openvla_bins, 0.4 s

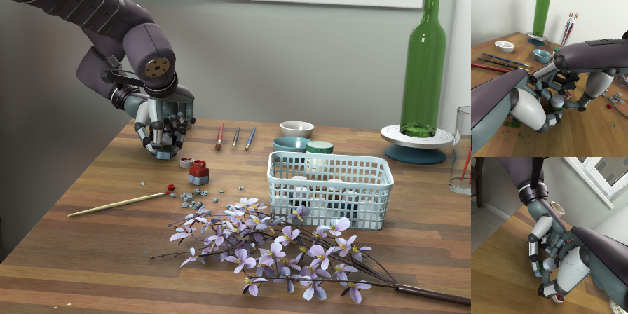R -141 -24 1547, -1 91 41, 23 -40 89, 16, tips 15 19 121, 15 65 123, 7 35 80, -9 32 70, -22 32 63. L -145 -11 1554, 17 83 -52, -97 4 -26, 8, tips 21 -26 138, 20 -61 141, 7 -38 66, -9 -36 57, -23 -36 52. Camera 473, 4 -95 -30

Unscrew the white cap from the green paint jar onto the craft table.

128 128 128 128 128 128 37 128 128 128 128 128 128 128 128 128 128 128 128 128 128 128 128 128 128 128 128 128 0 127 128 128 128 129 127 128 128 128 128 128 128 128 128 128
